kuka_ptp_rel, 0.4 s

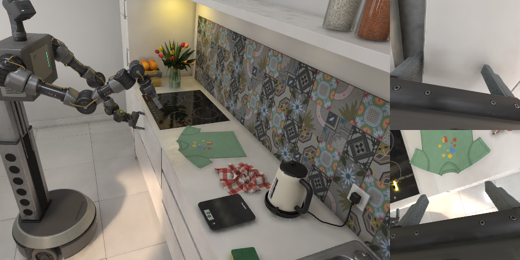R joints 61 -8 2 70 -9 -101 1, 768 -167 681, 49 11 -87, 21 -98 0, 110. L joints 43 26 -122 44 35 -45 22, 638 398 246, 89 28 -36, -35 -11 -93, 110. Torso joints 902. Base. Camera 854 -1577 1323, 7 86 -50, 100 -5 6

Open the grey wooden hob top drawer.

R: PTP_REL {A1 0.17, A2 0.03, A3 -0.08, A4 -0.54, A5 0.04, A6 0.30, A7 0.05}
L: PTP_REL {A1 1.93, A2 5.05, A3 0.82, A4 13.31, A5 -0.91, A6 -3.61, A7 -4.27}
